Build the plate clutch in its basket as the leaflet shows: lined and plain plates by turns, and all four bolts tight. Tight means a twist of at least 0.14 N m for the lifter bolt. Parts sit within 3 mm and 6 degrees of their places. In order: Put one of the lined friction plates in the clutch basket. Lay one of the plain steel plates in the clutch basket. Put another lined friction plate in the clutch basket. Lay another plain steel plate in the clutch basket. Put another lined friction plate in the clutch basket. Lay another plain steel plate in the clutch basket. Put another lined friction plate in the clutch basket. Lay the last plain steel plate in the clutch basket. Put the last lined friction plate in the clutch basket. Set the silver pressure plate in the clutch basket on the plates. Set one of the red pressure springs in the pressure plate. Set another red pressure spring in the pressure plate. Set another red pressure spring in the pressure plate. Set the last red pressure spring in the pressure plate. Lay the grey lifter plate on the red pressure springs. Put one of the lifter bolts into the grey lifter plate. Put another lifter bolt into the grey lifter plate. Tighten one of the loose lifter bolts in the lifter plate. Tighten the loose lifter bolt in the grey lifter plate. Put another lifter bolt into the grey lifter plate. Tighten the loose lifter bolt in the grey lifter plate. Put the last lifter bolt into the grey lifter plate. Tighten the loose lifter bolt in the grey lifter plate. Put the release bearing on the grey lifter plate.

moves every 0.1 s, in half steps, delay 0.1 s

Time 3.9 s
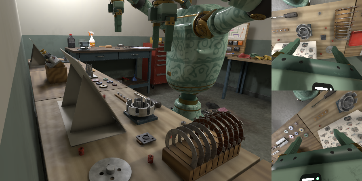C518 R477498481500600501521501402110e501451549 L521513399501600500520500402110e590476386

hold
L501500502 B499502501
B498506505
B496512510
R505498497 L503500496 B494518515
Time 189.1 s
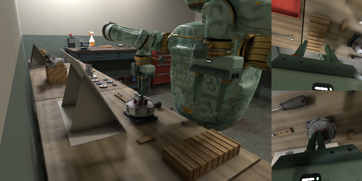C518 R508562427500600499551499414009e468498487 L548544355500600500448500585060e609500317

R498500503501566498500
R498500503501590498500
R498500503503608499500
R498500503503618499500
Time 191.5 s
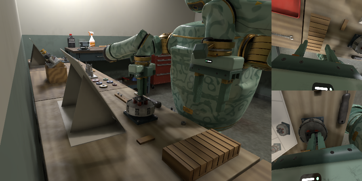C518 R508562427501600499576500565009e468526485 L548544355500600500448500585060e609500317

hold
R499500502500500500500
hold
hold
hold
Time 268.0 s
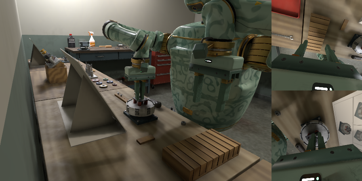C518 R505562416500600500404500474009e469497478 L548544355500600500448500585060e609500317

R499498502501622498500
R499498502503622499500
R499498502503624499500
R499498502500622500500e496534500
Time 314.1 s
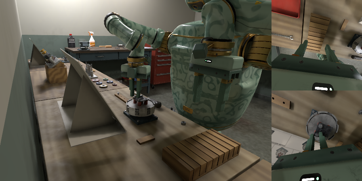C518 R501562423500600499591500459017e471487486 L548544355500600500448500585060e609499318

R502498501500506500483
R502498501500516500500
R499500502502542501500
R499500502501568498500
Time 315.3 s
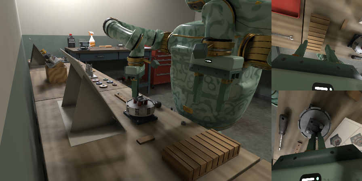C518 R501562423500600500459500409009e469493486 L548544355500600500448500585060e609499318

R499500502501622498500
R499500502501622498500
R499500502501622498500
R499500502501622498500
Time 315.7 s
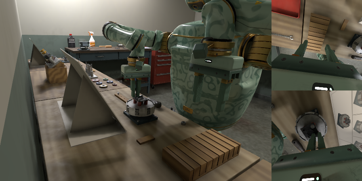C518 R501562423500600500403500475009e468498487 L548544355500600500448500585060e609499318

R499500502501622498500
R499500502503622499500
R499500502503624499500
R499500502500624500500
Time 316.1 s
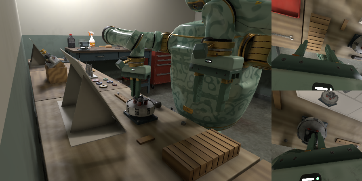C518 R501562423500600500419500559009e467503487 L548544355500600500448500585060e609499318

R497500501500622500500
R497500501501622498500
R496500502501622498500
R498500503501624498500
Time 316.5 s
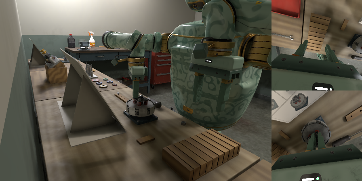C518 R501562423500600500494500600009e467509487 L548544355500600500448500585060e609499318

R498500503503624499500
R498500503503616499500
R498500503500574500500
R498500503500528500500
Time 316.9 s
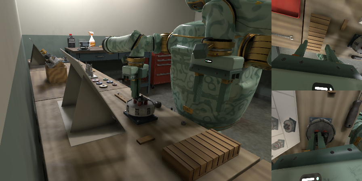C518 R501562423500600500573500568009e467516486 L548544355500600500448500585060e609499318

hold
R498500503502500501500
hold
hold
R499500502500500500500
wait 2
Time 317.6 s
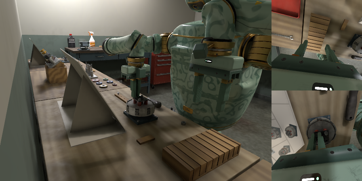C518 R501562423500600499582500558009e467517486 L548544355500600500448500586060e609499318

hold
R500500500500500500500
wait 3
R499500502500492500510
R498500503502482501508
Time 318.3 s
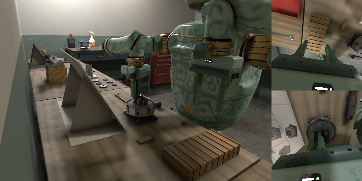C518 R501562423501600499582500557009e467517486 L548544355500600500448500586060e609499318

R498500503501456503500
R501498503499430502500
R502498501499404502500
R502500501500386500500
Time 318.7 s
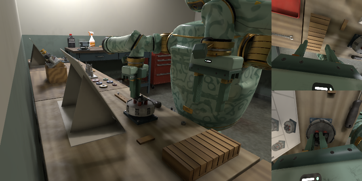C518 R501562423500600500561500579017e467515487 L548544355500600500448500586060e609499318

R500500500500380500500
R500498500499378502500
R502498501499378502500
R502498501499378502500
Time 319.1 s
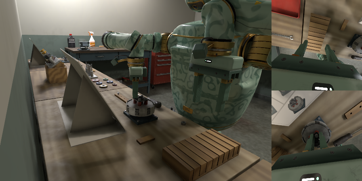C518 R500563423500600500481500598017e467508487 L548544355500600500448500585060e609499318

R500498500499378502500
R500498500499376502500
R502498501499378502500
R502498501500378500500
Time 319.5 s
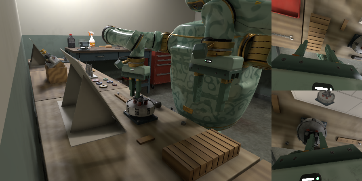C518 R501562423499600500412499547017e467502486 L548544355500600500448500585060e609499318

R500498500500378500500
R500498500499378502500
R502500501499378502500
R502500501500378500500
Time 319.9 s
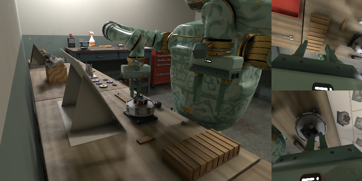C518 R501562423499600500408500461017e468496486 L548544355500600500448500586060e609499318

R500498500500378500500
R500498500499378502500
R500498500499378502500
R502500501500378500500
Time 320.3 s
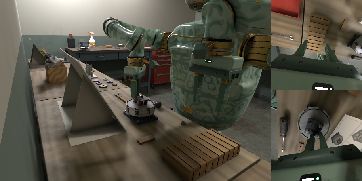C518 R500562423500600500472500404017e469492486 L548544355500600500448500585060e609499318

R502498501500378500500
R502500501499378502500
R500498500499376502500
R500498500499386502500
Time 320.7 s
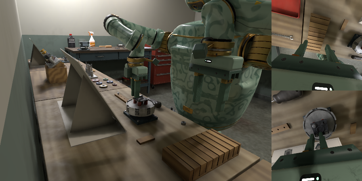C518 R501562423500600500557500418017e470489486 L548544355500600500448500585060e609499318

R500500500500426500500
R502500501500472500500
hold
hold
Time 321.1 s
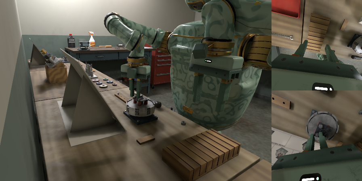C518 R501563423500600500591500460017e471487485 L548544355500600500448500585060e609499318

R500498500500506500483
R500498500500516500500
R499498502500542500500
R499498502500570500500
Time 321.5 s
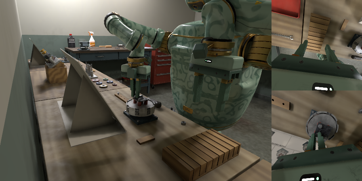C518 R501562423500600500589500455009e471487485 L548544355500600500448500585060e609499318

R499498502501596498500
R499498502501614498500
R499498502501622498500
R499498502501624498500
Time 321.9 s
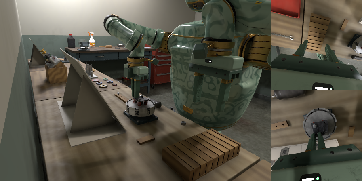C518 R501562423500600500545500411009e470490486 L548544355500600500448500585060e609499318

R499498502501624498500
R499498502500624500500
R499498502500624500500
R499498502501624498500
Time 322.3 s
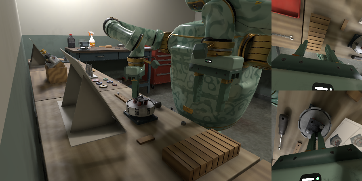C518 R501563423500600500460500408009e469493486 L548544355500600500448500585060e609499318

R499498502501624498500
R499498502501624498500
R499498502501624498500
R499498502501624498500
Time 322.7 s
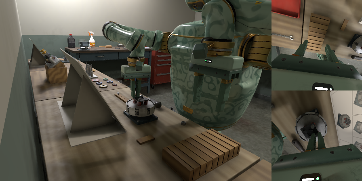C518 R501563423500600500403500474009e468498486 L548544355500600500448500585060e609499318

R499498502501622498500
R499498502503622499500
R499498502503622499500
R499498502500622500500
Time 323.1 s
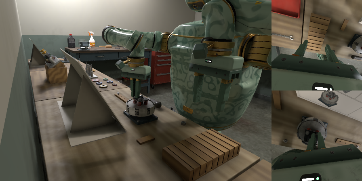C518 R501563423500600500419500559009e467503487 L548544355500600500448500585060e609499318

R499498502500624500500
R498498503501624498500
R498498503501624498500
R498498503501622498500
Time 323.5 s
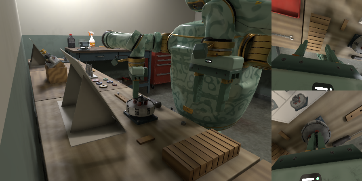C518 R501563423500600500495500600009e467509487 L548544355500600500448500585060e609499318

R498498503501622498500
R498498503503614499500
R498498503503574499500
hold
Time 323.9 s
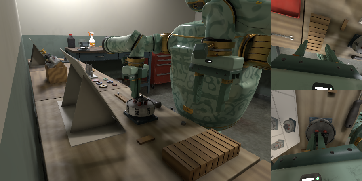C518 R501563423500600500573500569009e467516486 L548544355500600500448500585060e609499318

R498498503500506500500
hold
hold
R499500502500500500500
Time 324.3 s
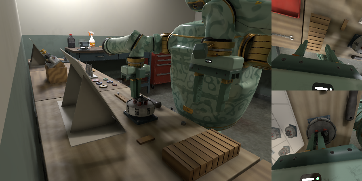C518 R501563423501600500581500558009e467517486 L548544355500600500448500585060e609499318

hold
hold
hold
R500500500500500500500
hold
hold
hold
R500500500500500500500
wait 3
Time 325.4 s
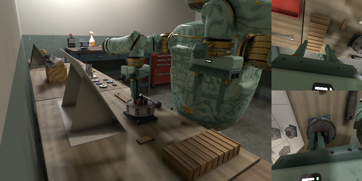C518 R501563423501600500582499557009e467517486 L548544355500600500448500586060e609499318

hold
R499498502500492500510
R498498503501480503508
R498498503501456503500
R499498502499430502500
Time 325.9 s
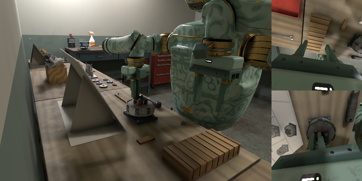C518 R501563423500600500576500565009e467516486 L548544355500600500448500585060e609499318

R499498502499404502500
R499498502499386502500
R500498500499378502500
R502498501499378502500
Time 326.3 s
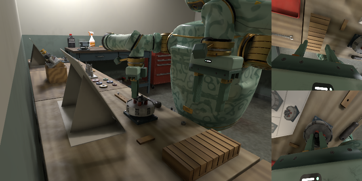C518 R501562423500600500514500599017e467511487 L548544355500600500448500586060e609499318

R502498501499378502500
R502498501499378502500
R501498498499376502500
R500500500499378502500
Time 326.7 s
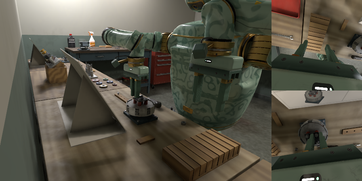C518 R501562423500600500433500574017e467504487 L548544355500600500448500585060e609499318

R500500500499378502500
R502498501499378502500
R502498501500378500500
R500498500500378500500
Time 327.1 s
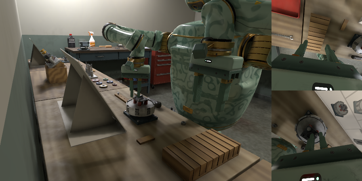C518 R501562423499600500400499494017e468499486 L548544355500600500448500585060e609499318

R500498500499378502500
R502498501499376502500
R502498501499378502500
R502500501500378500500
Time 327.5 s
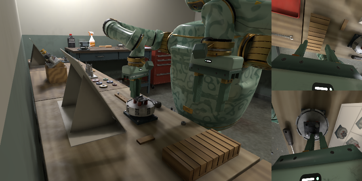C518 R501562423500600500442500418017e469494486 L548544355500600500448500586060e609499318

R500498500500378500500
R500500500499378502500
R502498501499378502500
R502498501499378502500
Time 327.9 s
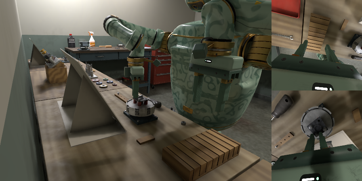C518 R501562423500600500526500404017e470490486 L548544355500600500448500585060e609499318

R500498500499376502500
R500500500499386502500
R500500500500426500500
R502498501500472500500
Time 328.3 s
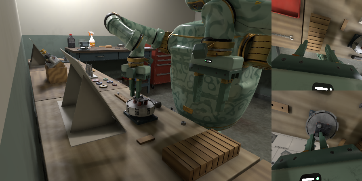C518 R501562423500600499589500455017e471487485 L548544355500600500448500585060e609499318

hold
hold
hold
R499500502500506500483
R499500502500516500500
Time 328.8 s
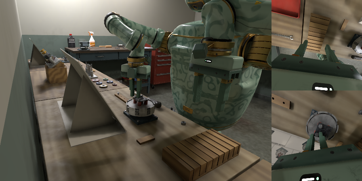C518 R501562423500600500591500459017e471487485 L548544355500600500448500585060e609499318

R499500502502540501500
R499500502501566498500
R499500502501592498500
R499500502501610498500
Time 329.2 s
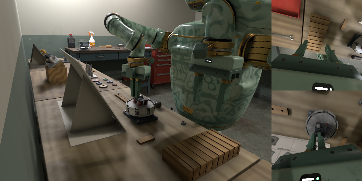C518 R501562423500600500577500437009e470488485 L548544355500600500448500585060e609499318

R499500502500618500500
R499500502500618500500
R499500502501618498500
R499500502501618498500
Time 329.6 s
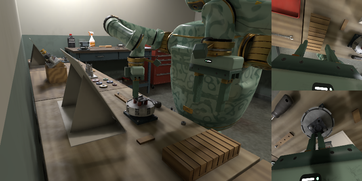C518 R501562423500600500506500400009e469491486 L548544355500600500448500585060e609499318

R499500502501618498500
R499500502501618498500
R499500502501618498500
R499500502500618500500
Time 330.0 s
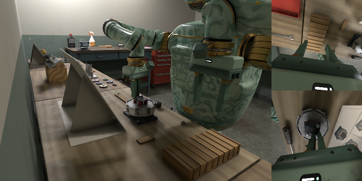C518 R501562423500600500429500430009e468495486 L548544355500600500448500585060e609499318

R499500502500618500500
R499500502501618498500
R499500502501618498500
R499500502501618498500
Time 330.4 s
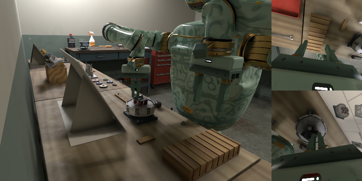C518 R501562423500600500400500508009e467500487 L548544355500600500448500585060e609499318

R499498502501618498500
R499498502501618498500
R499500502501618498500
R499500502503620499500
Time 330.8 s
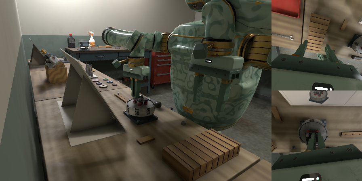C518 R501562423500600500440500580009e467505487 L548544355500600500448500585060e609499318

R499500502503618499500
R499500502501618498500
R498500503500618500500
R498500503501610498500
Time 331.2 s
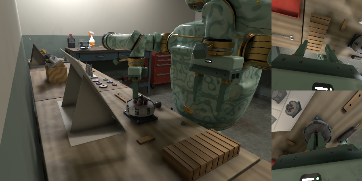C518 R501562423500600500522500598009e467511487 L548544355500600500448500585060e609499318

R498500503503572499500
R498498503502528501500
hold
hold
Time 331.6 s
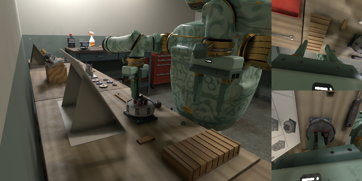C518 R501562423500600500568500573009e467515486 L548544355500600500448500585060e609499318

R499500502500500500500
hold
hold
hold
R500500500500500500500
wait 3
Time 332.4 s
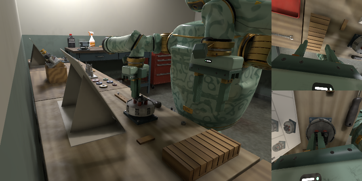C518 R501562423501600500569500572009e467515486 L548544355500600500448500586060e609499318

R500500500500500500500
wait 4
R499500502500494500510
R498498503502484501508
R499498502501462503500
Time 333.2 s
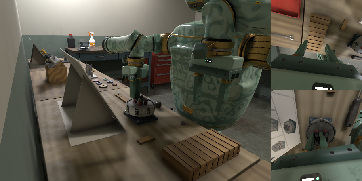C518 R501563423501600500567500574019e467515486 L548544355500600500448500585060e609499318

R500498500499440502500
R502500501500420500500
R502500501500404500500
R502498501499398502500
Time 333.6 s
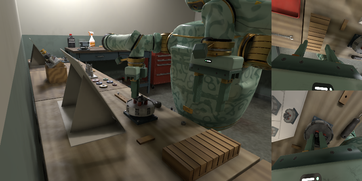C518 R501563423500600501526499597017e467512486 L548544355500600500448500585060e609499318

R500498500497404501500
R496498500500440500500
R491500499500476500500
R494502499
